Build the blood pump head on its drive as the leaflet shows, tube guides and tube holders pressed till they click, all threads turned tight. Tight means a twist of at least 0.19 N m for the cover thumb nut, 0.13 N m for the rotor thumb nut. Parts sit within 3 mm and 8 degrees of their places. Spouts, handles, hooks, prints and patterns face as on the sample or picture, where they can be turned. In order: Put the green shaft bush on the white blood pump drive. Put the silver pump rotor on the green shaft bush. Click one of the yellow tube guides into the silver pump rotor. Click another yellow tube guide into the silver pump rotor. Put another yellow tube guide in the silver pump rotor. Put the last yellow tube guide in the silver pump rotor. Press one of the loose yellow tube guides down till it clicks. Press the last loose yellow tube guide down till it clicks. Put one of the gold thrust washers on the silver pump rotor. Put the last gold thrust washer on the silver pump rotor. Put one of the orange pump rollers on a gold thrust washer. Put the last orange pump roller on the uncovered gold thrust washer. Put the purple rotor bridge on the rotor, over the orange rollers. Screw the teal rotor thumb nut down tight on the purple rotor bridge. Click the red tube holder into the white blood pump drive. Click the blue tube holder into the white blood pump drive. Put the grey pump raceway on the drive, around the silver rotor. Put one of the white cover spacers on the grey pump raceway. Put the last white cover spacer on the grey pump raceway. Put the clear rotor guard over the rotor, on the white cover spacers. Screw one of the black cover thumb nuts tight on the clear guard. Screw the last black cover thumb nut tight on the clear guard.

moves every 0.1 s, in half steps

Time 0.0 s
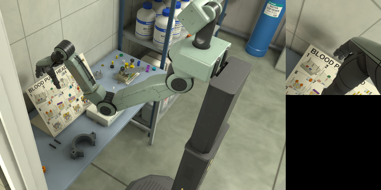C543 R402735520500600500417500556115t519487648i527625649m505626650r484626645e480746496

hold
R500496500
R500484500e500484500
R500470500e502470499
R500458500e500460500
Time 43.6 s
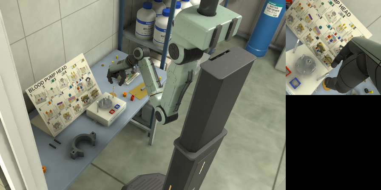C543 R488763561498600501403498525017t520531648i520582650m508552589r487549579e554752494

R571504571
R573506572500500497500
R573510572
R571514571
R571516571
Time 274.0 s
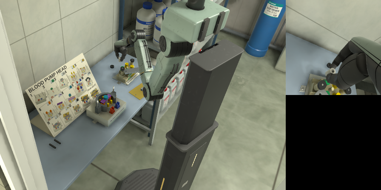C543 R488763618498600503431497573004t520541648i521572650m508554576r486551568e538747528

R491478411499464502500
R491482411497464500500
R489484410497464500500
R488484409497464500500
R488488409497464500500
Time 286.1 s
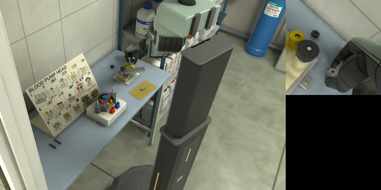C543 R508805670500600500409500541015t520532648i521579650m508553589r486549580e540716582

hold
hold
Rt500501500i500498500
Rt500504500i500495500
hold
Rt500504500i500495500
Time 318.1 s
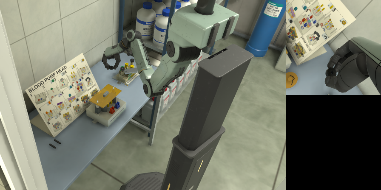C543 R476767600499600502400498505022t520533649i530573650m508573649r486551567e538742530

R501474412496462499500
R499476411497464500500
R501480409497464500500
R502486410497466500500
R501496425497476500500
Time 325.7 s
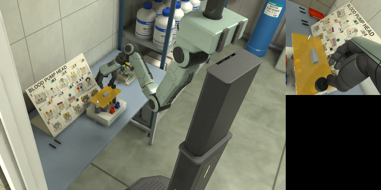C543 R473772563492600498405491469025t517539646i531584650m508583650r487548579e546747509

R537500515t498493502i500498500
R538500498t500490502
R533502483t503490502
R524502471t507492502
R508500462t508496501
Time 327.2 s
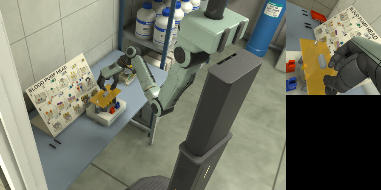C543 R474772556491600497405491470022t524536647i530575648m508578648r487548576e549749503

R476502529t493495502i501511503
R492502538t495492502i501507502
R515500538t495492501i500504500
R533500533t496490501
R542502515t498489501
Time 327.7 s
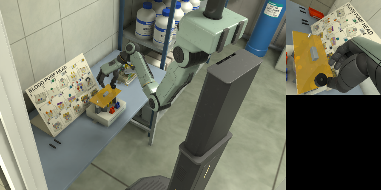C543 R475772564491600498405491469033t515531648i531583649m508582650r487548580e546747510

R542502496t501490501
R531500479t503494501
R519500469t503499500
R503500466t503504500
R484500469t502506500
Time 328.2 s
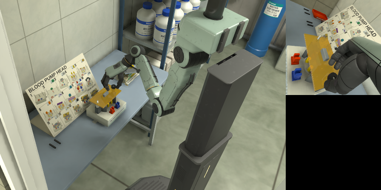C543 R481772557491600498405491469041t518523649i530583649m508582650r487548580e551749504

R470500477t502506499
R459500487t501509499i501502501
R457502501t498511498i502508502
R457502514t494512498
R473502532t492509498i501506501
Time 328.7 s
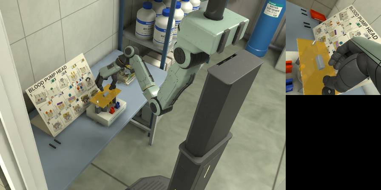C543 R472772557492600498405492470030t523534648i531583650m508582650r487548580e547749505

R497500544t491503499i500501501
R519500540i500499500
R535500527t496496501
R539500507t499494501
R537500490t501493502
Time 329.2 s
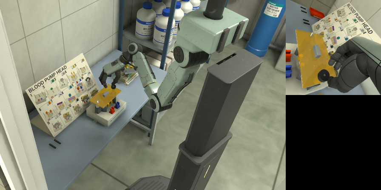C543 R478772564491600498405491469029t513534647i531583650m508582650r487548580e547748509

R528500476t503493502
R515500466t506496501
R498500462t508499501
R481500463t508502500
R484500469t506505500
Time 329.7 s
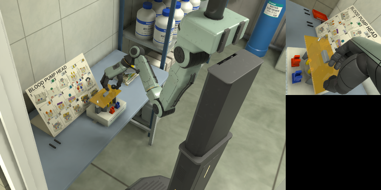C543 R480772556491600498405491470037t521524650i530577648m508582650r487548580e551750503

R498502475t503507499
R515502492t501506499i502509502
R527502512t499503499i503512503
R517504527504498495500t498500500i502510503
R500502537508500491500i501503501
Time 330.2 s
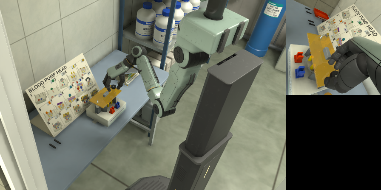C543 R483772559493600500405494469035t521530648i532586651m508582650r487548580e551750503

R495502527506500492500t498499500i499498499
hold
Ri499498499
R501498498i500499500
Rt500501500m500498500
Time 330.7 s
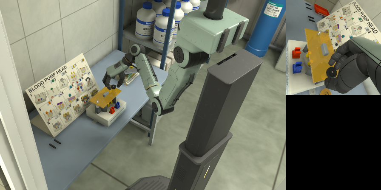C543 R483772561496600502405497469034t519530648i531583650m508582650r487548580e550749505

Rt500504500i500496500m500495500
Rt500508500i500493500m500492500
Rt500510500i500490500m500490500
Rt500506500i500493500m500499499
Rt501509497i499497499m499495497r500500498
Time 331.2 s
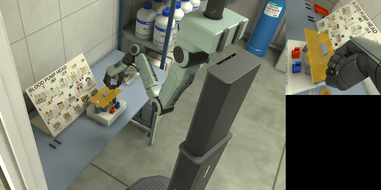C543 R483772562496600502405497469023t519535649i531576651m508577650r487548580e550749505

Rt503523492i498492496m499489494r500500496
Rt503526490i498490495m499486494
R500498500500504500500t503521493i499491497m500488496r500500496
R500498497499532502500t502522493i499489497m500486495r500500497
R500498497499564502500r500500497
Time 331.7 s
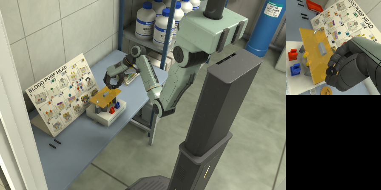C543 R483772562496600502401496486020t520537648i531576649m508576650r487548574e551750502

R500498497499576502500t502524492i498488497r500501497
R500498497497578503500t502529489i497486495m499484493r500501497
R500498500497574503500t503533487i497484495m499482492r500501497
R500500500499570502500r500501497
R500498500499566502500
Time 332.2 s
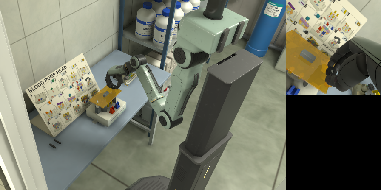C543 R483772562496600502416496554020t520537648i531576650m509576650r487550569e559752486

R500498500499564502500r500501498
R500498500499564502500
R500498500499560502500
R500498500499554502500
R500498500499548502500
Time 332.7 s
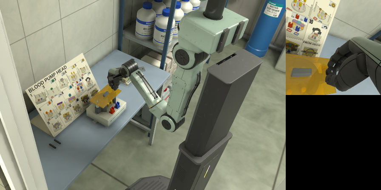C543 R483772561496600502454496589020t520537648i531576650m509576650r487551568e561752483

R502498501499534502500
R500498503500516500500
hold
hold
R502498501t501527491i498488496m498487495r500501500
R502496501t500511497i499495498m499495498
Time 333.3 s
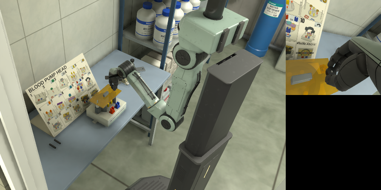C543 R483772561496600503469496595020t521536648i531576650m508575650r487551568e560752484

Rt500499500i500501500m501500500r500499500
R502496501m501501500r500499500
R502494501
Rt500500499i500501500m500501500
Rt500499500i500502500m500503500
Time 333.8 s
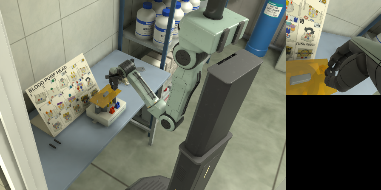C543 R483771562496600503469496595026t521533648i531578650m509577650r487550568e560752484

Rt499495500i500507500m500506500r500499503
Rt499493500m500507500r500499506
Rt499495500i500504500m499505500r500499506
Rt499500500i500499500m499501500r500499507
R498502499r500499506
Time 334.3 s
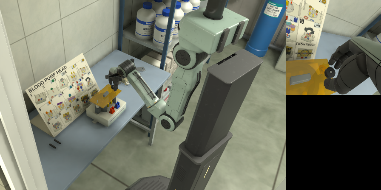C543 R483771562496600503469496595037t519528649i531583650m508584650r487549576e560752484

R498506499498498499500
R500504500500478500500t500501500m500499500r500500502
R502502501503452500500r500500501
R503500500503440500500
R501498498501438498500
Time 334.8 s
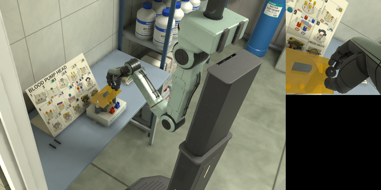C543 R483772562496600502437496578035t519529649i531582650m508583650r487548579e561752483

R500500500501438498500
R499500502503436500500
R499500502503436500500
R502500501501432498500
R502500501501428498500
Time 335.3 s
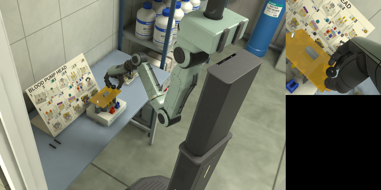C543 R483772562496600502405495531035t519529649i531582650m508583650r487548580e557752489

R500500500503424500500
R500500500503418497500
R497500500501428496500
R490498499497462497500
R485498493493490499500
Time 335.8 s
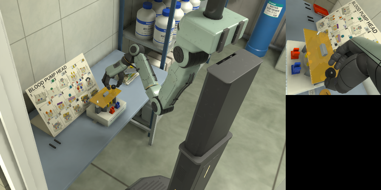C543 R482772561496600501405496469035t519529649i531582650m508583650r487548580e550749505

R489498475495498503500
R487498466496500507500
R473500470t502505500
R460500482497502503500t501508499
R454502498497500503500t499511499i501507502
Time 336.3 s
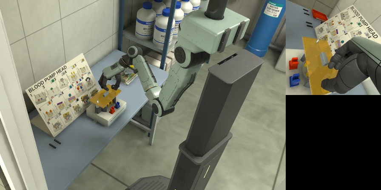C543 R478771556492600498405492470036t525522650i529572647m508583650r487548580e549749503

R457502514t494512498i502514503
R473502532t491510498i501506501
R496500541t490504499i500501500
R522500536t494499500i500498500
R535500524t497497500
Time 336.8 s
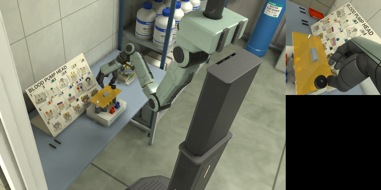C543 R474772564491600497405491469027t516537647i531583650m508583650r487548580e546747509

R539500504t499494501
R534500487t501494501
R526502472t504492502
R514502462t509493502
R498502456t513495502
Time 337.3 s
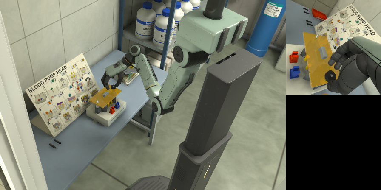C543 R481772559491600498405491469040t512524649i531583650m508583650r487548580e550749505

R485500459t514501501
R490500465t510507500
R505502478t505508499
R523502498t500505499i502508501
R527502512500496497500t496502500i503508501
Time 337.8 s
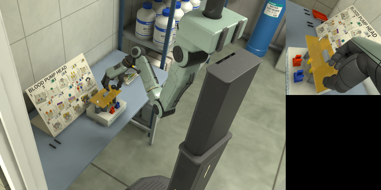C543 R482772557492600498405491470034t524530649i530583650m508583650r487548580e552750501

R515502526506498492500i503504500
R499502533509500492500i501500500
R495502522i500498500
Ri499498500
hold
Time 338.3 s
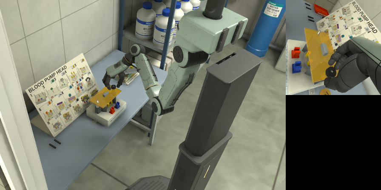C543 R483772562495600502405496469034t520530649i531583650m508583650r487548580e550749505

hold
hold
Rt499503500i500498500m500499500
Rt499506500i500495500m500495500
Rt499509500i500492500m500492500
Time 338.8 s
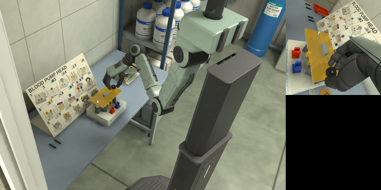C543 R483772562495600502405496469027t519534649i531580650m508580650r487548580e550749505

Rt500506500i500490500m500490500
Rt500501499i500494500m500498500
Rt501507498i499498499m500497498
Rt502521494i498493497m500492496r500500498
Rt504533488i498487495m499486494r500500496
